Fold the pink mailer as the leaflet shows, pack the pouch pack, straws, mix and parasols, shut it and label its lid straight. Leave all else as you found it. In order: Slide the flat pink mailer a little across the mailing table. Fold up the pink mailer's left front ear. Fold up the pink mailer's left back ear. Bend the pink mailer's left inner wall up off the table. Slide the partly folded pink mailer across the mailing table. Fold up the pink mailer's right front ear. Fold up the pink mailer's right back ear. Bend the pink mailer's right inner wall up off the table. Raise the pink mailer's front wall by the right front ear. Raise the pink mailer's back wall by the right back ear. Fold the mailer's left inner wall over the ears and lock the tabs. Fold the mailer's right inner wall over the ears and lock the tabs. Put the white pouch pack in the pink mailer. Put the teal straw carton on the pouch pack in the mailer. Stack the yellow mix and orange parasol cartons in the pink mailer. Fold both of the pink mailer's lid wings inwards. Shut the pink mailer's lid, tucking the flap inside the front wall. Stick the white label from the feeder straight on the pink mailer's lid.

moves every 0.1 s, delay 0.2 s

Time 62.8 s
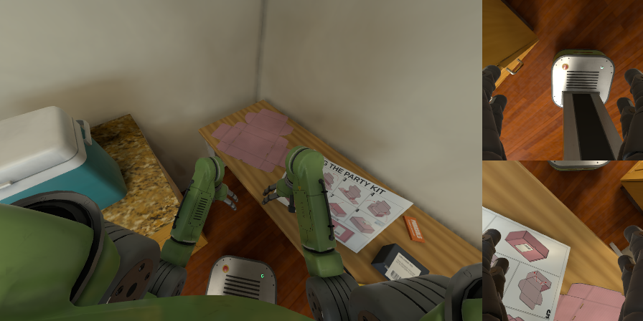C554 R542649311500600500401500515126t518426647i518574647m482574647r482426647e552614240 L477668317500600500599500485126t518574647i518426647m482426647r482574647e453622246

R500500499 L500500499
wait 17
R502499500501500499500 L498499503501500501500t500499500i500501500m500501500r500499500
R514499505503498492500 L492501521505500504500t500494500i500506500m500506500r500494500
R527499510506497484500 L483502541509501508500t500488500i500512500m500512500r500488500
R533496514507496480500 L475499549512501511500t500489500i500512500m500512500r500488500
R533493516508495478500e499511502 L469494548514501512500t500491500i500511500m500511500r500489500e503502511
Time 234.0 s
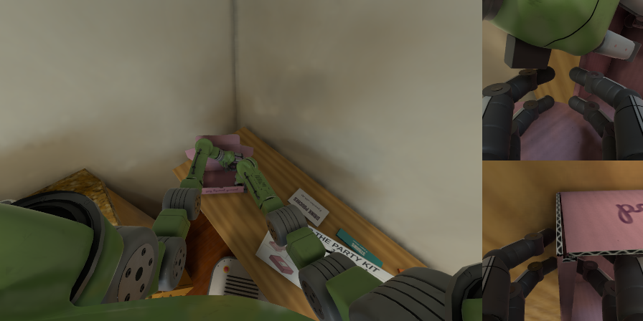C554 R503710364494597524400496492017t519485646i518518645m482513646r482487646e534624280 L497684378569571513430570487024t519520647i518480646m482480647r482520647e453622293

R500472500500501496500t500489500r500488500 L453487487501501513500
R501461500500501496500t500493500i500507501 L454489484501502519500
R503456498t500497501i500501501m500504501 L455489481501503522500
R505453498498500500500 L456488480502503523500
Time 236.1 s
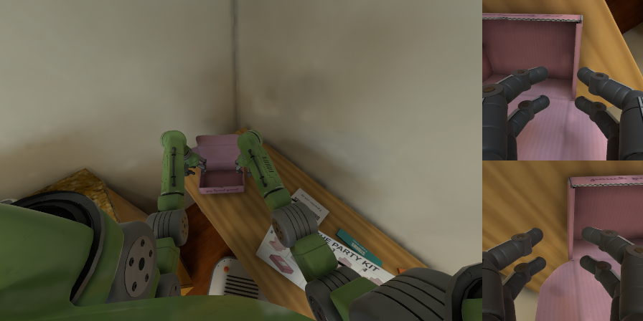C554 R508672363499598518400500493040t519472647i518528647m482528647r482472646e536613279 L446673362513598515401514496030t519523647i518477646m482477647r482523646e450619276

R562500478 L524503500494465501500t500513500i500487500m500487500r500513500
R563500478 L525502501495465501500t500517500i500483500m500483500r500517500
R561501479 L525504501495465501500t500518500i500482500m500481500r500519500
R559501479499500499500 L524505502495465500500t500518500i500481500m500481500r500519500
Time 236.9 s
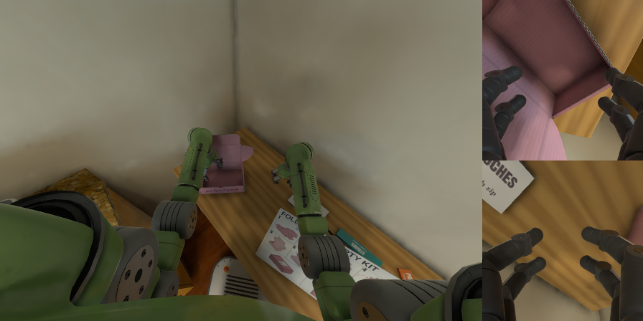C554 R558673347498598518400499493040t519472647i518528647m482528647r482472646e554620259 L464677364501600505451504413099t519558647i518443647m482443647r482557647e457613284

R560500479 L512501500498480500500
R559500479 L504500499500493500500t500506500i500495500r500505500
R559500479 Lt500504499
R555500480 Lt500501499
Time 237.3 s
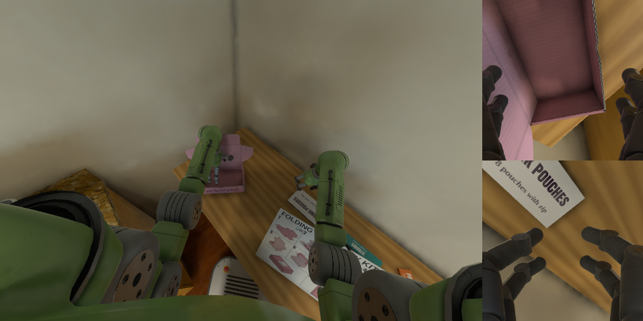C554 R584673339498598518400499493040t519472647i518528647m482528647r482472646e559621255 L470678364500600500481500402126t519573647i518426646m482426646r482574646e459611287

R533500487
R511500495
hold
hold
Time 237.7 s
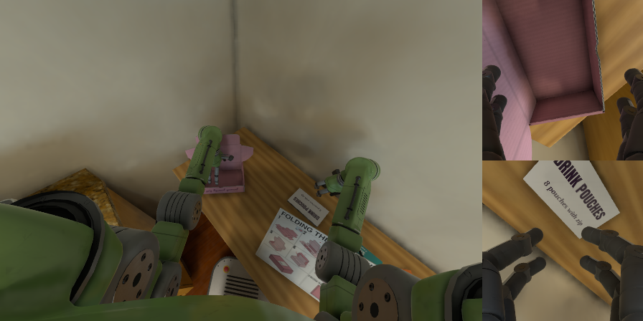C554 R599674333498598517400499493040t519472647i518528647m482528647r482472646e563621255 L469678364500600500481500402126t519574646i518426647m482426646r482574647e459611287

hold
hold
R499499500
R498499500 L499499499
hold
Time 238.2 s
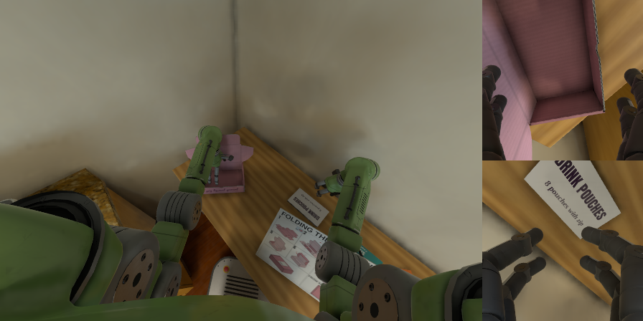C554 R599673333499598517400500493040t519472647i518528647m482528647r482472646e563621255 L470678364500600500481500402126t519573646i518426647m482426646r482574647e459611287

hold
hold
B500499497
R500499499 B499495488
B498488475
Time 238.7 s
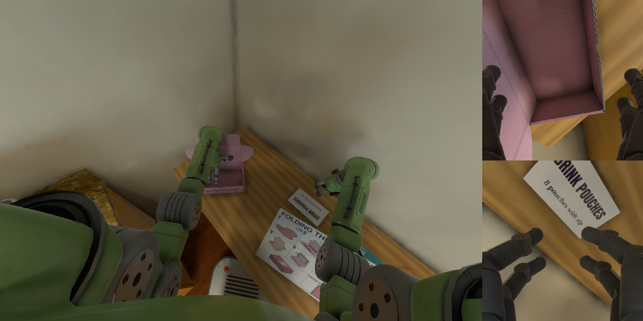C554 R599673334499598517400500493040t519472647i518528647m482528647r482472646e563621255 L469678364500600500481500402126t519573646i518426647m482426646r482574647e460611287

B496482462
L504498498 B495477450
B493473441
B492470433
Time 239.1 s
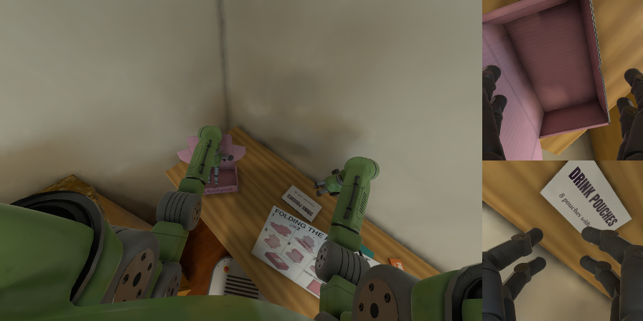C554 R600673333499599517400501493040t519472647i518528647m482528647r482472646e567621252 L470678364501600500481500402126t519573646i518426647m482426646r482574647e464611287

B492468428
B492467425
B491467425
B491468427
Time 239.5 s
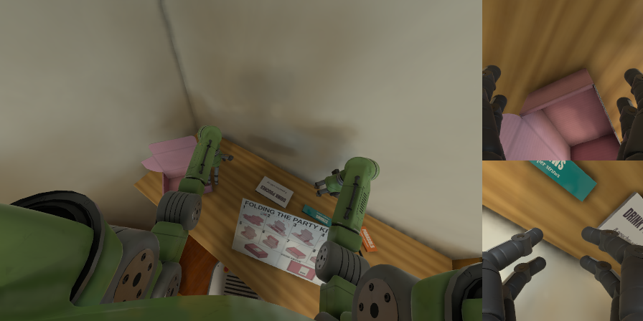C554 R598673333499598517400500493040t519472647i518528647m482528647r482472646e565621252 L469678364500600500481500402126t519573646i518426647m482426646r482574647e463611287

R499499499 B492470432
B494472439
B495476447
B496482458
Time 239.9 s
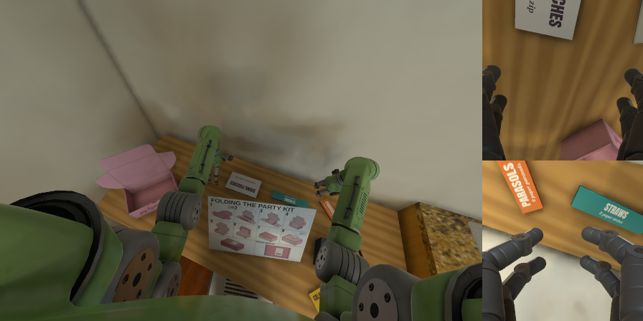C554 R598674334499598517400500493040t519472647i518528647m482528647r482472646e564621253 L469678364500600500481500402126t519573646i518426647m482426646r482574647e461611288

B497487470
B498493484
hold
hold
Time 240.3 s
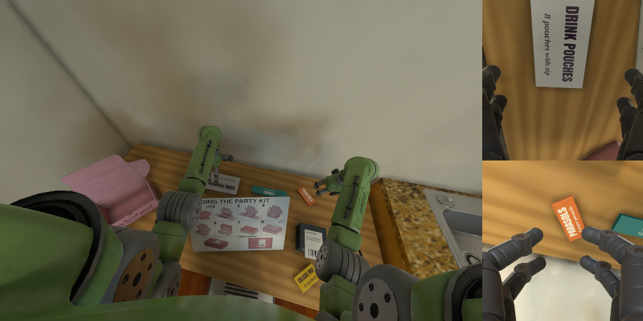C554 R598674334499598517400500493040t519472647i518528647m482528647r482472646e562621255 L468678364500600500481500402126t519573646i518426647m482426646r482574647e458611288

hold
hold
hold
hold
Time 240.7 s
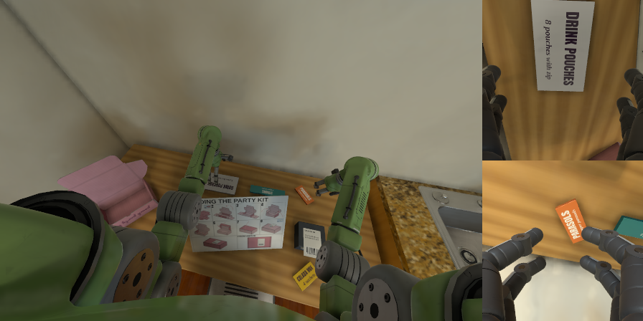C554 R599673334499598517400500493040t519472647i518528647m482528647r482472646e564621255 L470678364500600500481500402126t519573646i518426647m482426646r482574647e460611287

hold
hold
hold
L500521500
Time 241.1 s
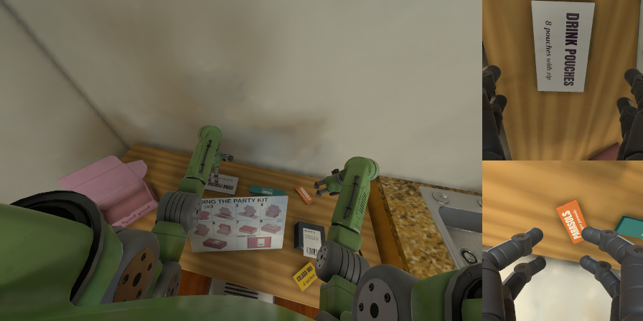C554 R598673334499598517400500493040t519472647i518528647m482528647r482472646e562621255 L469678364500600500481500402126t519573646i518426647m482426646r482574647e459611287

L501542500
L502551500500501500500
L502549500
L501547499
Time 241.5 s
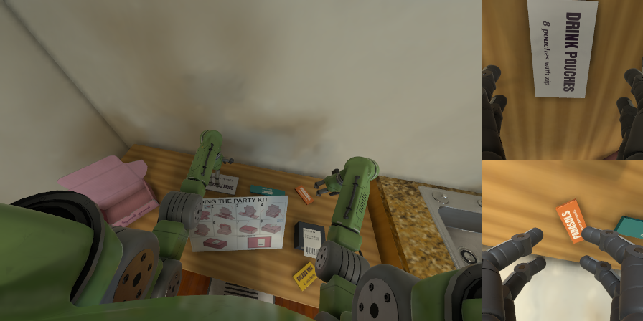C554 R599673334499598517400500493040t519472647i518528647m482528647r482472646e563621255 L470689365500600500481500402126t519574646i518426647m482426646r482574647e460616289

L500542499
L500532499
L500521499
L500509499
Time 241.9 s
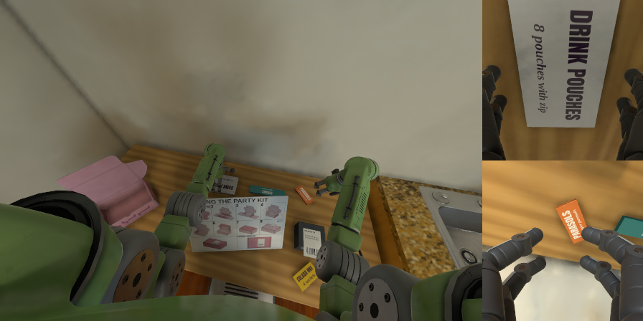C554 R599673334499598517400500493040t519472647i518528647m482528647r482472646e563621255 L470709364500600499480499402126t519574646i518426647m482426646r482574647e460621292

L500502499
hold
hold
hold
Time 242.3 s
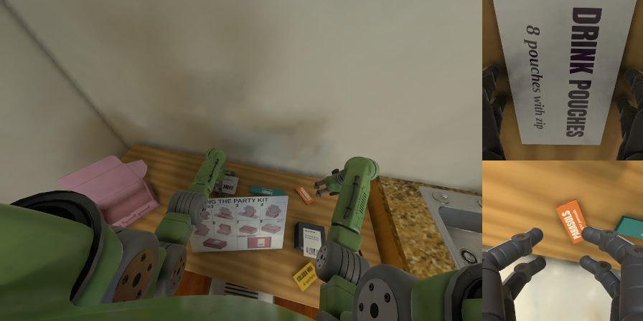C554 R599673334499598517400500493040t519472647i518528647m482528647r482472646e563621255 L470713365500600500480500402126t519574646i518426647m482426646r482574647e460622293

Lt500496501i500503500m500504501r500497500
Lt500490501i500508500m500509501r500492500
Lt500487500i500511499m500513500r500489499
Lt500490500i500511500m500511500r500489500
Lt500493499i500511499m500510499r500489499
Lt500502501i500504501m500503501r500497501
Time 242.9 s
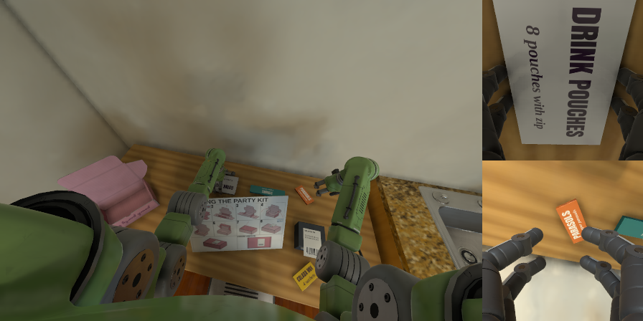C554 R599673334499598517400500493040t519472647i518528647m482528647r482472646e563621255 L470713365500600500480500402112t519563646i518435646m482436646r482564646e460622293

Lt500498503i500510503m500510503r500491503
Lt500493504i500515504m500516504r500485504
Lt500491502i500515503r500483503
Lm500514502
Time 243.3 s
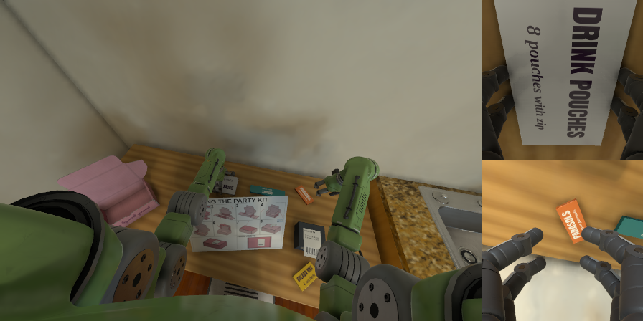C554 R599673334499598517400500493040t519472647i518528647m482528647r482472646e563621255 L470713365500600500480500402110t519564648i518438647m482438647r482564647e460622293

Li500513502r500483502
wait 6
L499494499
L499487499
L500478499
